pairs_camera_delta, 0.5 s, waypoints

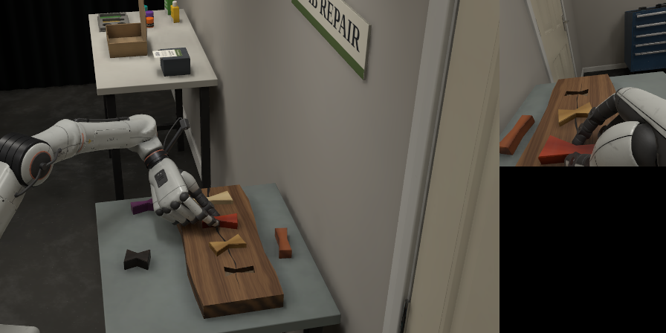R -99 133 1834, 67 65 37, -1 50 -87, 0, tips 30 58 177, 32 90 177, 8 57 91, -14 54 83, -30 53 77. Base. Camera 1090, 1 -86 -50

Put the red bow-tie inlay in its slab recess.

position x=+0 y=+0 z=+0 grip=+9 thumb thumb_x=+15 thumb_y=-11 thumb_z=-2 index index_x=-1 index_y=+8 index_z=-1 middle middle_x=+0 middle_y=+0 middle_z=+0 ring ring_x=+0 ring_y=-1 ring_z=+0 little little_x=+1 little_y=+0 little_z=+0 | base forward=+0 left=+0 turn_left=+0.0
